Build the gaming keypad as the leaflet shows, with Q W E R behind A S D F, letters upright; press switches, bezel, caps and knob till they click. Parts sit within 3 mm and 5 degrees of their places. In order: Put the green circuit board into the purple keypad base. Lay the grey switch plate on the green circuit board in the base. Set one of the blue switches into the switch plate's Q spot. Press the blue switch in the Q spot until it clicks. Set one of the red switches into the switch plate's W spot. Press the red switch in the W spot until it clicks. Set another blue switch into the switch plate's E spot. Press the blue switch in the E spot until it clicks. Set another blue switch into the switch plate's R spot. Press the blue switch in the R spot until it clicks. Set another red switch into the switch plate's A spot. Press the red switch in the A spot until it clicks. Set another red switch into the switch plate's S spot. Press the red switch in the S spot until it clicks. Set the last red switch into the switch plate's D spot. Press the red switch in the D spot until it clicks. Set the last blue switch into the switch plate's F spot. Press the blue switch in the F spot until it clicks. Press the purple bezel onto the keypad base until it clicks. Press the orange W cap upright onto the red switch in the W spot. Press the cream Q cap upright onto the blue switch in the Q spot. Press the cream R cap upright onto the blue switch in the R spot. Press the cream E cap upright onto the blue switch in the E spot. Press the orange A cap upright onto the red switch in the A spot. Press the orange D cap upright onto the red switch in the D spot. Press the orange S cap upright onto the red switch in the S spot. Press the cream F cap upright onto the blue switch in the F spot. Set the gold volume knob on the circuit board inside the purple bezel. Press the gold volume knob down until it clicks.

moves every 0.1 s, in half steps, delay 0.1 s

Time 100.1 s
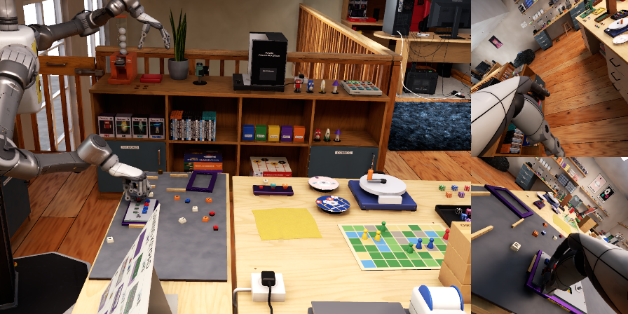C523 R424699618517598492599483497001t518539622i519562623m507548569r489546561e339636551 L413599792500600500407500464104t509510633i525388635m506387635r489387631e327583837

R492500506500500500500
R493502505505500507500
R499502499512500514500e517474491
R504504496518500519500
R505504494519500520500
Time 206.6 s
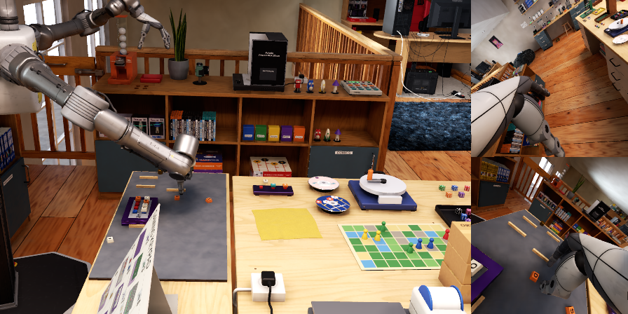C523 R458694635499600507490493599019t515526634i516575635m507547579r489543571e397606572 L413598792500600500407500464104t509510633i525388635m506387635r489387631e327583837

R496500499t500502500i500499500m500500501
R486516498t501505500i500496500
R477532498500498500500
R482534499t501505500i500496500
R492526500t501504500i500496500
R497514500t501504500i500496500
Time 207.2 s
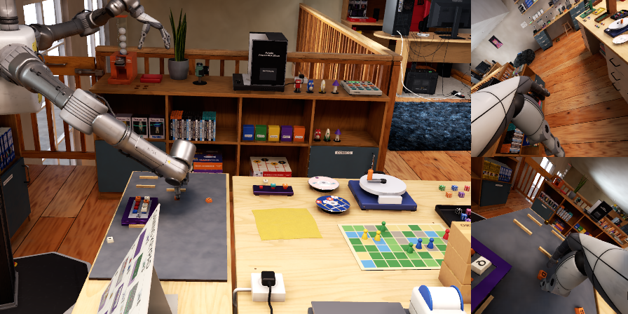C523 R455700634499600507489493599012t515531634i517572635m507547580r489543571e396608571 L413598792500600500407500464104t509510633i525388635m506387635r489387631e327583837

Rt501504500i500495500
Ri500495500
Rt500504500i500495500
Rt501504500i501495500
Rt500501499i500498499
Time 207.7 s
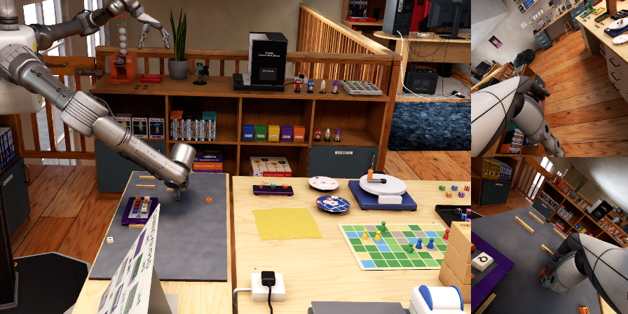C523 R455702634499600507489493599004t516536634i517566636m507547580r489543571e396610572 L414599792500600500407500464104t509510633i525388635m506387635r489387631e327583837

Rt500505498i501494498m500500499r500500499
Rt501509497i502490496m500500496r500500497
R497496500t501512497i502490497
R497484500t501511497r500500497
R494468497t501511497m500500497r500500497
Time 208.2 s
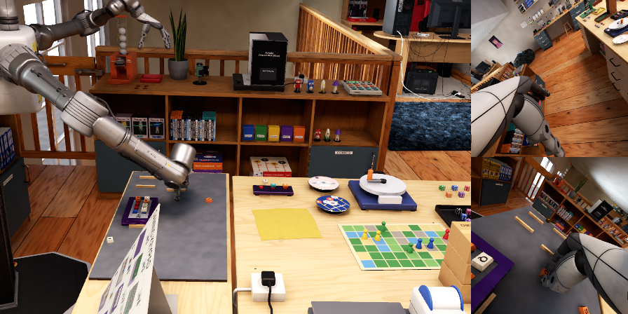C523 R455702634499600507489493599002t516537634i518563635m507548577r489544569e396610572 L414599792500600500407500464104t509510633i525388635m506387635r489387631e327583837

R478454483499502499500t501510497i501490497m500500497r500500497
R457446464t501510497m500500497r500500497
R434452442500504500500t501510497m500500497r500501497
R419466428500506500500
R412482422499508501500t501510497m500500497r500501497
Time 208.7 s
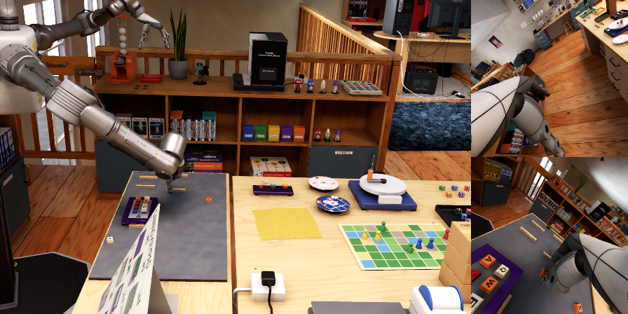C523 R447691627501600506491494599002t516537634i517564635m507548573r489544565e388598563 L414599792500600500407500464104t509510633i525388635m506387635r489387631e327583837

R413492423499508501500
R421504430499506501500t501510497m500500497r500501498
R434512442500504500500
R457518464
R480518484t501510497m500501498r500501499
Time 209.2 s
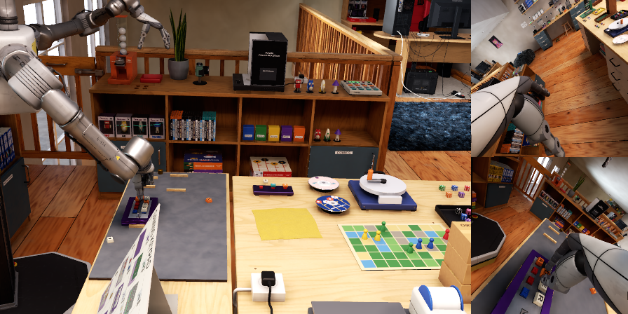C523 R426690608501600505498495600002t516537634i517564635m507548569r489545561e372584553 L413598792500600500407500464104t509510633i525388635m506387635r489387631e327583837

R493512496499500501500
R497504500
hold
hold
hold
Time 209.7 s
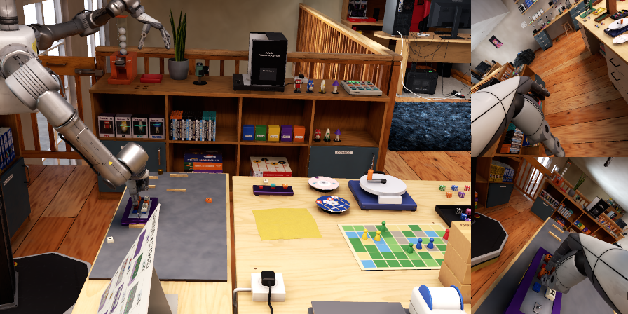C523 R424693606500600505498495600002t516537634i517564635m507549567r489546560e371585552 L414599792500600500407500464104t509510633i525388635m506387635r489387631e327583837

hold
R499500501
R497502503501502501500
hold
R497500500
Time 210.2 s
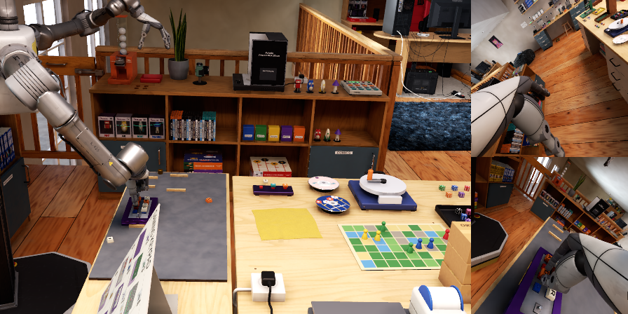C523 R424693606500600505498495600002t516537634i517564635m507549567r489546560e371585552 L414599792500600500407500464104t509510633i525388635m506387635r489387631e327583837

R499502501
R499506501
R497506500
R497504500
hold
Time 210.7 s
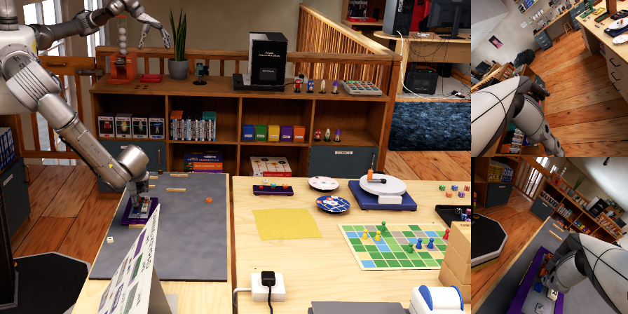C523 R424695606500600506499494600002t516537634i517564635m507549567r489546560e372587552 L414599792500600500407500464104t509510633i525388635m506387635r489387631e327583837

hold
R497504500
R497508500
R497512500
R497516500
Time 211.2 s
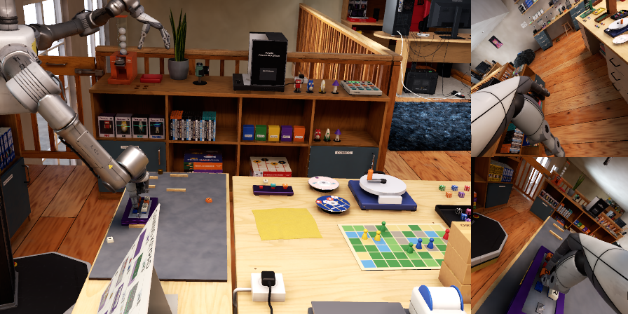C523 R424696606500600506499494600003t516537634i517564635m507549567r489546560e372587552 L413598792500600500407500464104t509510633i525388635m506387635r489387631e327583837

R497518500
R497518500
hold
hold
R497508500
R497500500
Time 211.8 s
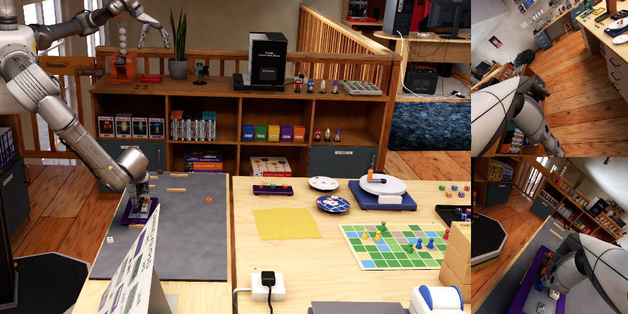C523 R424696606500600506499494600003t516537634i517564635m507549567r489546560e372588553 L413599792500600500407500464104t509510633i525388635m506387635r489387631e327583837

R497496500
R497492500
hold
hold
hold
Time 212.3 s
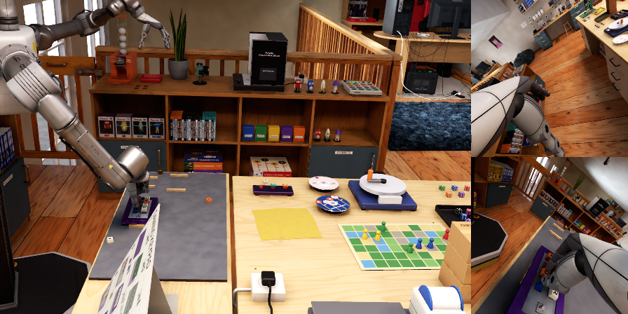C523 R424695606500600506499494600003t516537634i517564635m507549567r489546560e372587552 L414599792500600500407500464104t509510633i525388635m506387635r489387631e327583837

hold
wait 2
R496494502t500505498i501494498
Rt500499500i500499500
R499494501i500501500
R499490501
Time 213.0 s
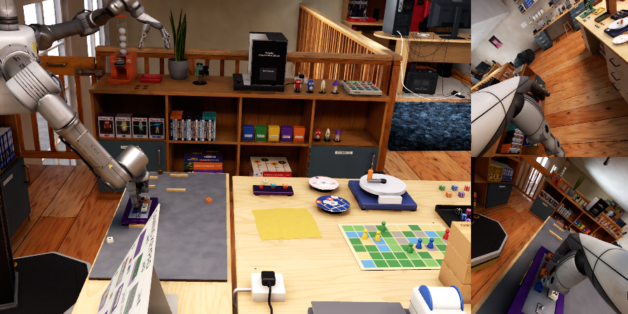C523 R424695606500600506499494600004t516536634i517564636m507549567r489546560e372587552 L414599792500600500407500464104t509510633i525388635m506387635r489387631e327583837

R499482501t500499500i500502500
R503474503500502500500
R527470512500514500500t499495500i499506500m500499505r500498505
R553474522501528499500t499492500i499508500r500497507
R575480531501538499500i499508500m499499508r500497507
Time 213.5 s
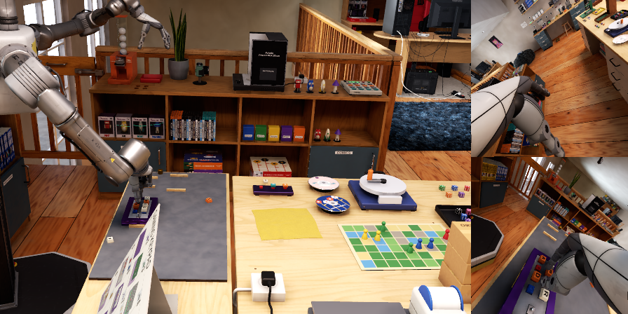C523 R428690607500600506506494600009t516533634i517568636m507548570r489545563e371584553 L413598792500600500407500464104t509510633i525388635m506387635r489387631e327583837

R589486536500544500500t499495500m499500504r500499506
R595490539500548500500r500500504
R595494539500548497500m500500502
R595498539500548497500
R595500539500548497500m500500502r500500501
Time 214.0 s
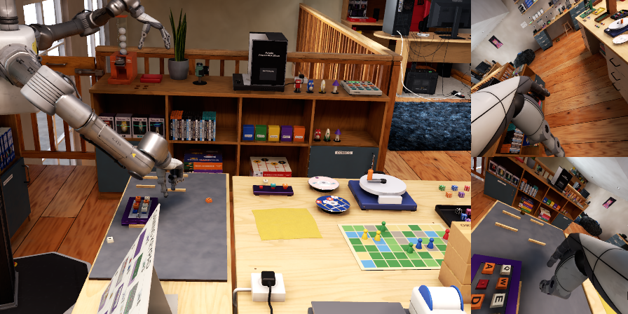C523 R453688616502600505545494589018t515527634i516575636m507547576r489543571e379589556 L414599792500600500407500464104t509510633i525388635m506387635r489387631e327583837

R595504539500548497500m500500502
R595506539500548497500m500500502
R591512537500546497500m500500502
R581518533498542496500m500500502
R556520525498530496500m500500502
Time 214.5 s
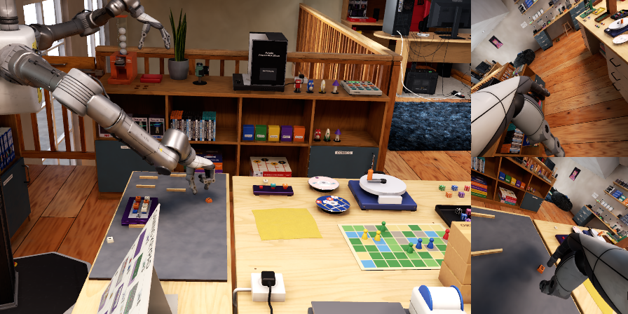C523 R478690626504600505578494562018t515526634i516575636m507547578r489543571e394593568 L414599792500600500407500464104t509510633i525388635m506387635r489387631e327583837

R532518516498518496500
R512512505
R501504501499502499500
R497500500
hold
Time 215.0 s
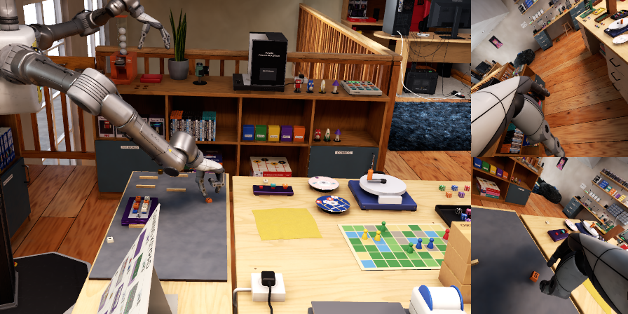C523 R484694629506600504585493553018t515526634i516575636m507547580r489543571e402594575 L413598792500600500407500464104t509510633i525388635m506387635r489387631e327583837

R496500502t500502500i500497500
R491516510t501505500i500494500
R485532516500498500500i500494500
R489534512t501504500i501494500
R494526503t501503500i501494500
R496512502t501503500i501494500
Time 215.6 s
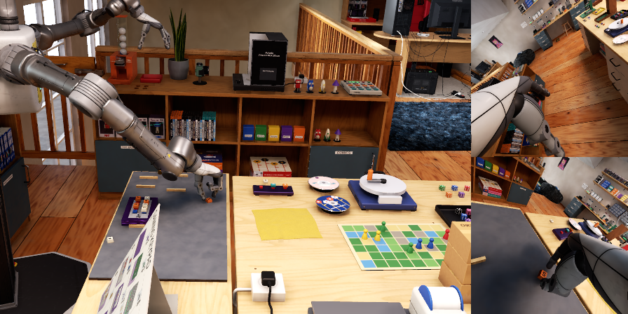C523 R483699631505600504584493554011t515531634i516570636m507547580r489543571e402599576 L413599792500600500407500464104t509510633i525388635m506387635r489387631e327583837

Rt500503500i500494500
R497498500t500504500i500494500
Rt501504500i501494499
Rt500502499i501496498
Rt500506498i501492497m500500498r500500498
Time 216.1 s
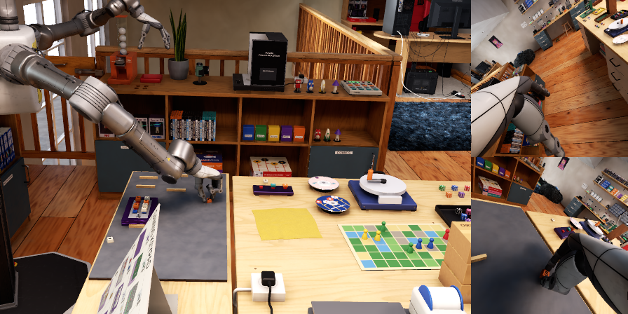C523 R483702631506600504584493554004t516534634i517563636m507547580r489543571e402601576 L413599792500600500407500464104t509510633i525388635m506387635r489387631e327583837

Rt501511497i502489496m500500496r500500497
Rt501512496r500500497
R497494500t501512497m500500497r500500497
R497480500t501511497i501489496m500500497r500500497
R493464499t501511497m500500497r500500497
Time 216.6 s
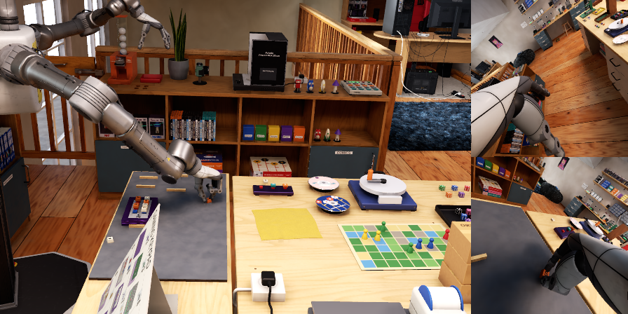C523 R483702631506600504584493554003t516535634i518561636m507547576r489543568e402600576 L414599792500600500407500464104t509510633i525388635m506387635r489387631e327583837

R463448490499508499500t501511497m500500497r500500497
R428444478500518500500t501511497m500500497r500501497
R401452469500526500500e463414469
R385468465499530501500t501511497m500500497r500501497
R378482461500532503500
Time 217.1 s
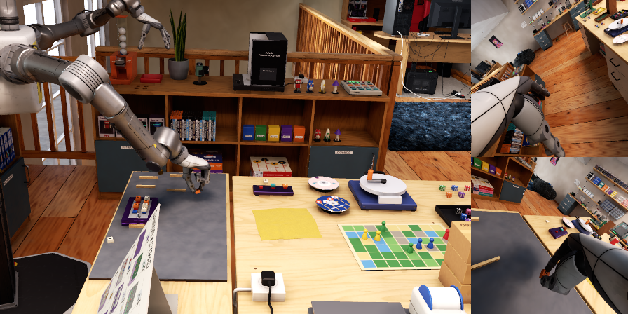C523 R473691628507600503588492546003t516535634i517561635m507547572r489544564e397583570 L414599792500600500407500464104t509510633i525388635m506387635r489387631e327583837

R379490460500532503500t501511497m500500497r500501498
R379498460500532503500e437490453
R378502461497532503500t501511497m500501498r500502499e442500460
R385508462497530503500t501511497e455500472
R400516470499526501500t501511497e474504484
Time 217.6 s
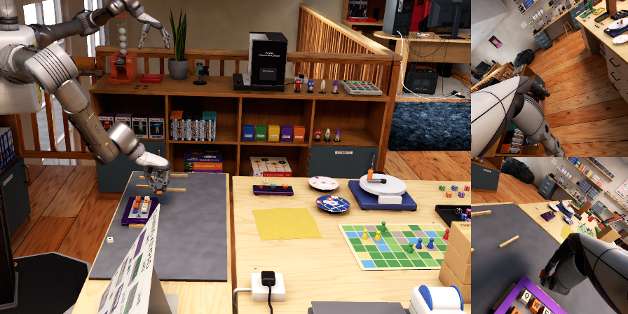C523 R442687617507600501598493519003t516535634i517561635m507548569r489545561e380576559 L414598792500600500407500464104t509510633i525388635m506387635r489387631e327583837

R434522480499518501500t501511497
R467526491t501511497
R489518498500502503500t501511497
R496506499t501511497
Rt501511497
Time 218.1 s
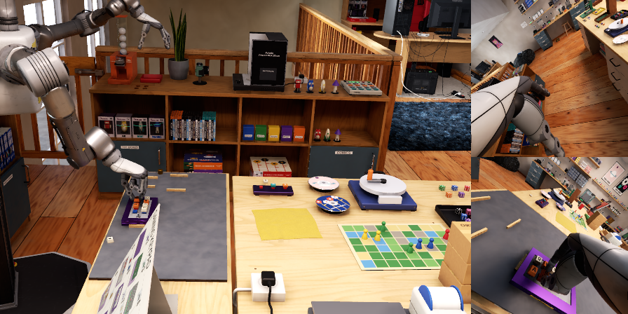C523 R424693612506600499600494502004t516535634i517561635m507549568r489547560e377578557 L414599792500600500407500464104t509510633i525388635m506387635r489387631e327583837

Rt501511497
Rt501511497
Rt501511497
R497500503501502499500t501511497
R497502503t501511497
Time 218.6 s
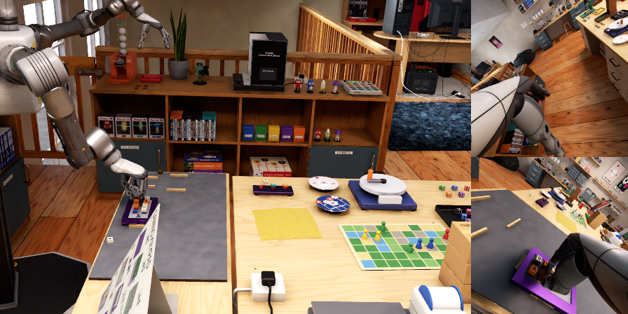C523 R424693612505600500600495502004t516535634i517561635m507549568r489547560e377578557 L413599792500600500407500464104t509510633i525388635m506387635r489387631e327583837

R496502502t501511497
R497504500t501511497
R497504500t501512497
R497504500t501512497
R497504500t501512497e500508497
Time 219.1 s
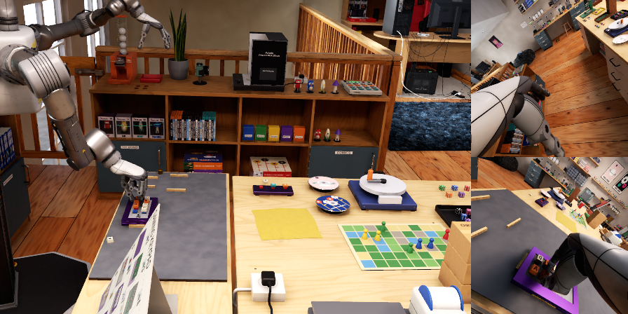C523 R424694612506600500600494501004t516535634i517561635m507549568r489547560e378579557 L413599792500600500407500464104t509510633i525388635m506387635r489387631e327583837

Rt501511496
Rt501511496
Rt501511496
Rt501511497
Rt501511497
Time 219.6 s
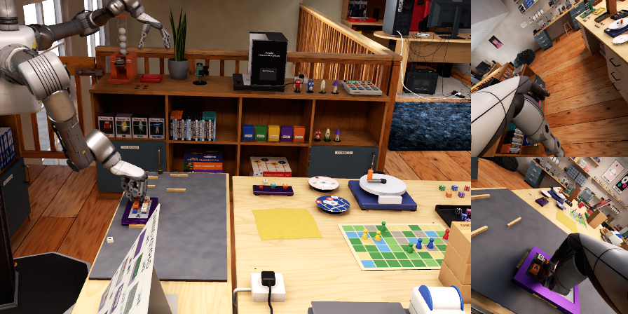C523 R424695612506600500600494501003t516535634i517561635m507549568r489547560e378580557 L414599792500600500407500464104t509510633i525388635m506387635r489387631e327583837

R497502500t501511497
R497508500t501511497
R497512500t501511497
R497514500t501511497
R497516500t500511497
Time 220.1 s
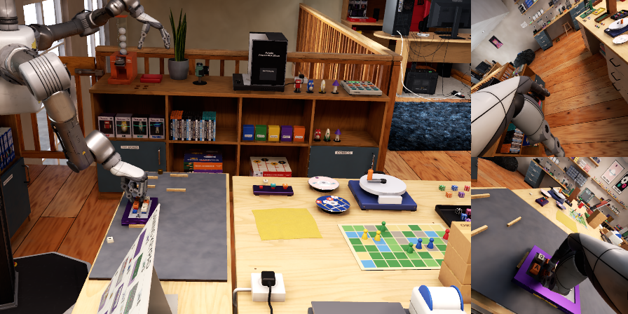C523 R424696612506600500600494501004t516535634i517561635m507549568r489547560e378581557 L413598792500600500407500464104t509510633i525388635m506387635r489387631e327583837

R497516500t500511497
R497516500
R497514500
R497508500
R497500500
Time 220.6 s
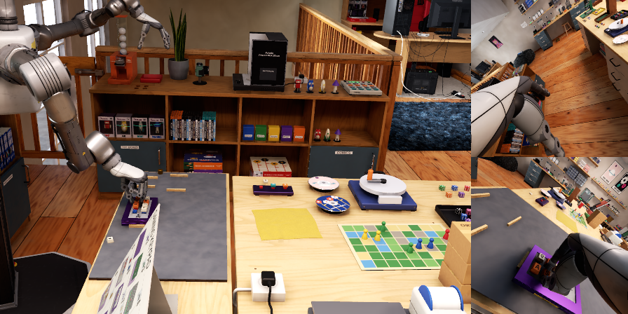C523 R424696612506600500600494501004t516535634i517562635m507549568r489547560e379581557 L413599792500600500407500464104t509510633i525388635m506387635r489387631e327583837

R497494500
R497492500
R497492500
hold
hold
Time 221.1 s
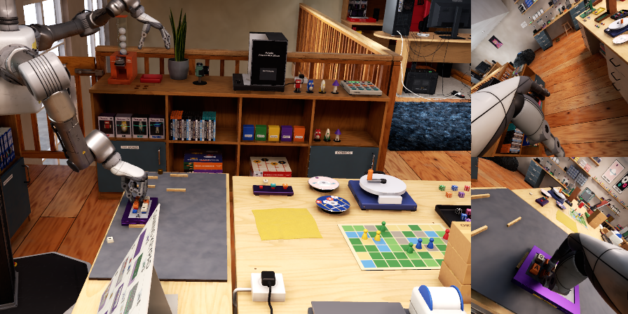C523 R424695612505600500600495501004t516535634i517561635m507549568r489547560e378580556 L414599792500600500407500464104t509510633i525388635m506387635r489387631e327583837

hold
R496492502t501508498i502491497
R496488502t500503499i500497499
R496484502t500499500i500501500
R496484502
R499490501t499496501i499506501m500500502r500499503
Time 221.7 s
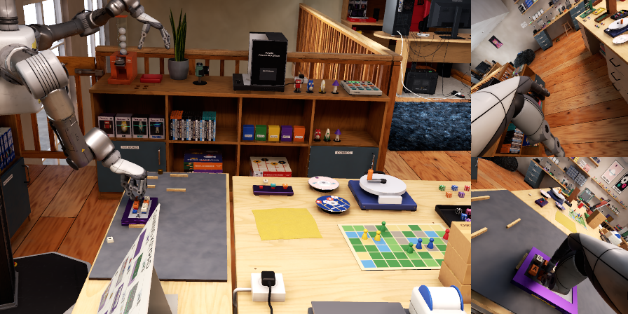C523 R423693612506600500600494501002t516537633i517560635m507549568r489547560e377579556 L413598792500600500407500464104t509510633i525388635m506387635r489387631e327583837

Rt500499500m500497505r500498506
R499498499m500500506r500497507
R497498500t500501500i500502500m500497506r500498507
Rm499500507r500499505
Re497508497
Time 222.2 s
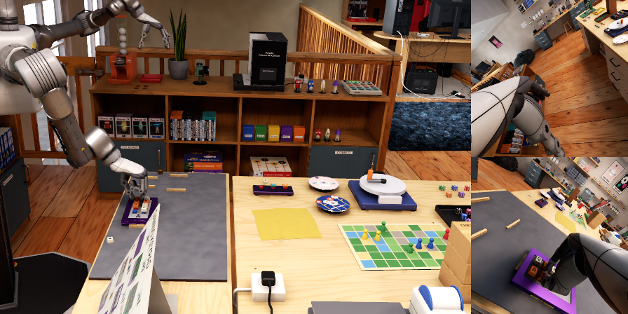C523 R423692612506600500600494501005t516535634i517566636m507546575r489543569e376578556 L414599792500600500407500464104t509510633i525388635m506387635r489387631e327583837

Rm500501504r500500502e491514495
Rm500501502e487514491
Re488514492
Re487516491
Re488516492
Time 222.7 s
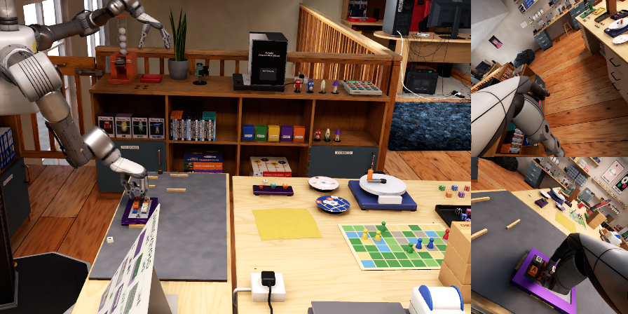C523 R423692612505600500600495501005t516535634i517566636m507547580r489543571e373580554 L413598792500600500407500464104t509510633i525388635m506387635r489387631e327583837

Re485516489
Re486520492
Re484520491
Re484520491
Re483520489
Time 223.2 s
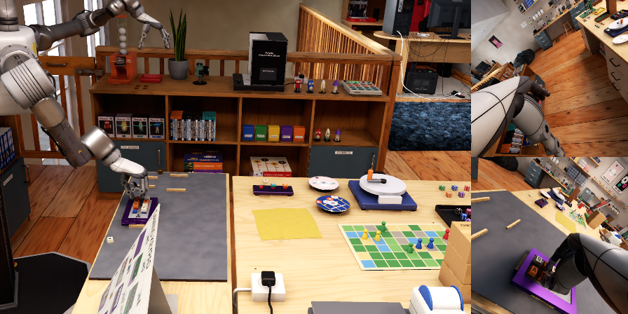C523 R423692612505600500600495501005t516535634i517566636m507547580r489543571e369584551 L413599792500600500407500464104t509510633i525388635m506387635r489387631e327583837

Re481522488
Re481526491
R497498500499500499500e477532490
Re473534486
Re470540486
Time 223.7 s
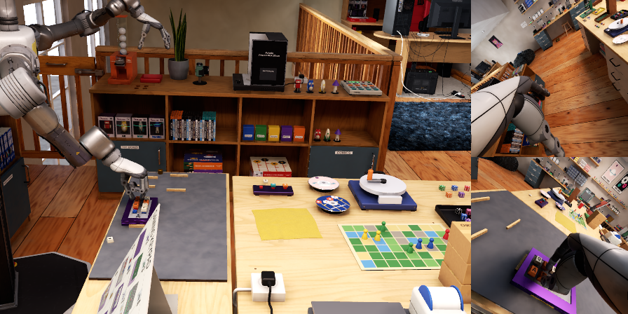C523 R423692612505600500600495501005t516535634i517566636m507547580r489543571e364590549 L414599792500600500407500464104t509510633i525388635m506387635r489387631e327583837

Re466546487
Re458552486
Re456560489
Re451566491
Re449576496
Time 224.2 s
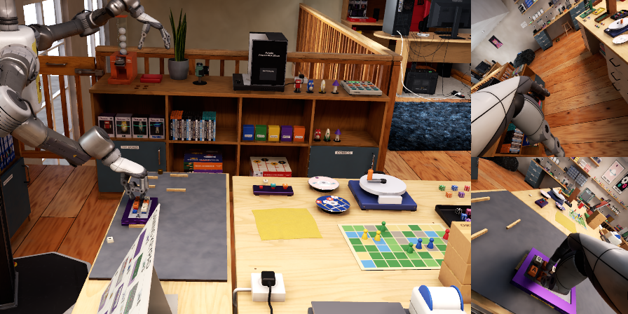C523 R423692612505600500600495501005t516535634i517566636m507547580r489543571e353601545 L413599792500600500407500464104t509510633i525388635m506387635r489387631e327583837

Re448580501
Re448582506
Re447588514
R497496500t499498501i499502500e450586519
R497486497t499494500i499506500e471544511
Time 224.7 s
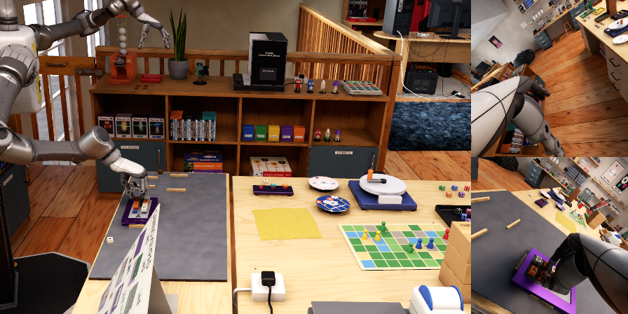C523 R423692612505600500600495501005t516535634i517566636m507547580r489543571e339622546 L413599792500600500407500464104t509510633i525388635m506387635r489387631e327583837

R495476487500498500500t498492500i499508500e487492496
R491476456499490501500e481438477
R483482421499484504500i500504500
R477486395500478506500
R475492382500476506500
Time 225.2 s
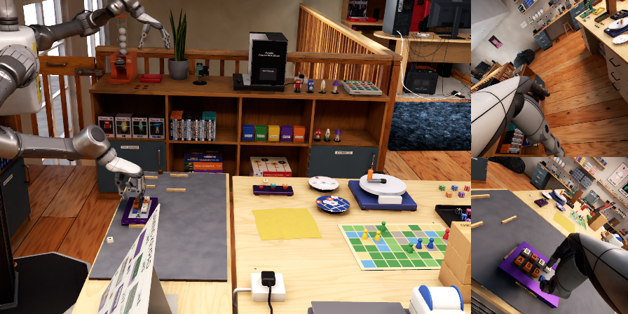C523 R421688600503600500599497510017t515527634i516574636m507547580r489543571e330615543 L414599792500600500407500464104t509510633i525388635m506387635r489387631e327583837

R475500379499476507500
R477506381497476506500
R480512392497478506500e507424501
R482516405497480506500e499470501
R484518426497484503500e494496500
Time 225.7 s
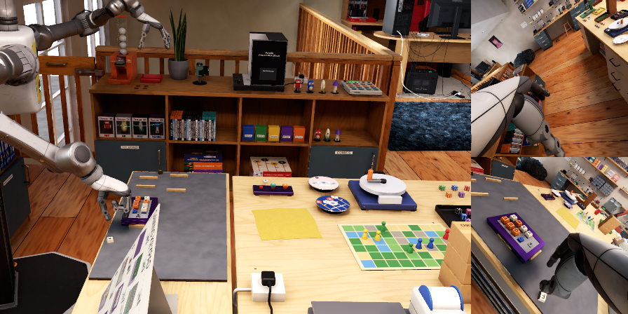C523 R415689569497600499595503532018t515527634i517574636m507547580r489543571e325587540 L414599792500600500407500464104t509510633i525388635m506387635r489387631e327583837

R485524451497490503500e506500500
R490520472497494503500e516504501
R495510490
hold
hold
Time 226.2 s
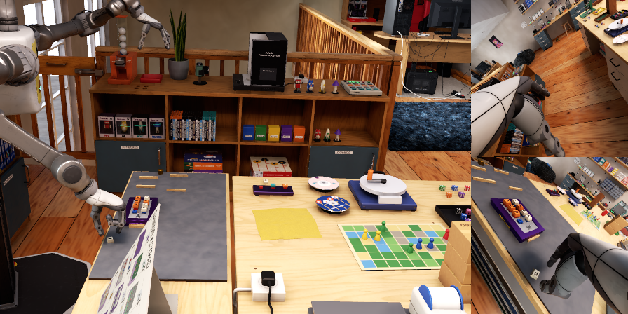C523 R413694559496600498592505538018t515527634i517574636m507547580r489543571e326586540 L414599792500600500407500464104t509510633i525388635m506387635r489387631e327583837

hold
hold
R495516512t501502500i500498500
R492534520500498500500t501506500i500495500
R492536517i500495500
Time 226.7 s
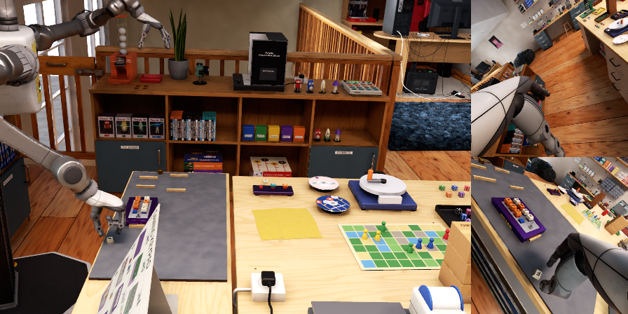C523 R412697561495600498592505538017t515528634i517574636m507547580r489543571e325588540 L414599792500600500407500464104t509510633i525388635m506387635r489387631e327583837

R496526507t501505500i500494500
R497512503t501504500i500494500
R497502500i500494500
Rt500503500i500494500
Rt501504500i501494500
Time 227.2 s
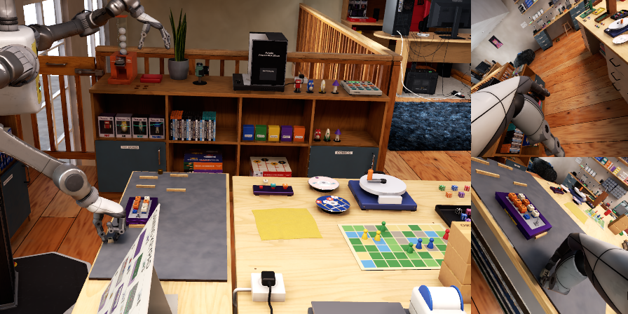C523 R412702562495600498592505539005t516535634i517565636m507547580r489543571e324596540 L414599792500600500407500464104t509510633i525388635m506387635r489387631e327583837

Rt500501500i500498499
Rt500504499i501494498m500500499r500500499
Rt501509497i502490496m500500497r500500497
Rt501512496i502488496
R497496503t501511496i502489496m500500497r500500497
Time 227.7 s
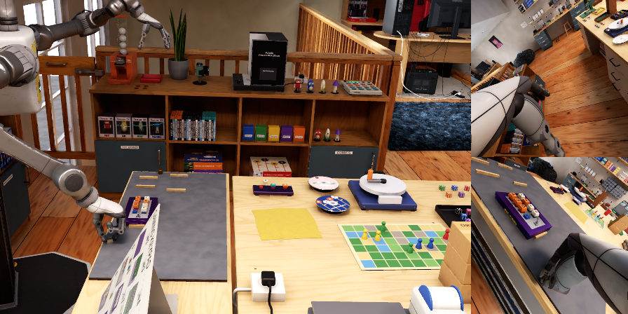C523 R412702562495600498592505539003t516536634i517562635m507547578r489544569e324596540 L414599792500600500407500464104t509510633i525388635m506387635r489387631e327583837

R497484503500498500500t501512496i501489496m500500497r500500497
R497472503500494500500t501511497m500500497r500500497
R500472508500484500500t501511497m500500497r500500497e545436504
R502478513500476500500t501511497m500500497r500501497e574424511
R505484513500472500500e563440512
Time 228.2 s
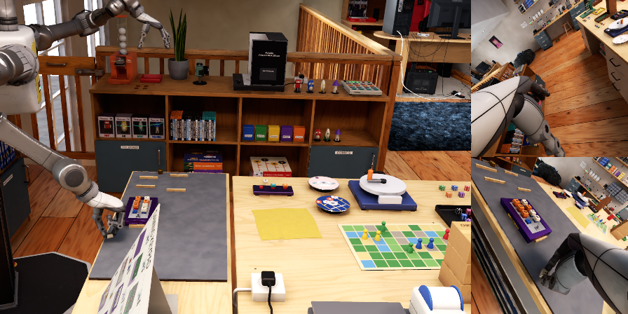C523 R412697563496600498588505546003t516536634i517562635m507548574r489544565e328588540 L413598792500600500407500464104t509510633i525388635m506387635r489387631e327583837

R505486515500472500500t501512497m500500497r500501497e521492503
R502484524499458501500e481546494
R503482532499438501500t501512497m500500497r500501498e477576492
R506482538501426501500e503576500
R509484541501424501500t501511497m500501497r500501499e530556503
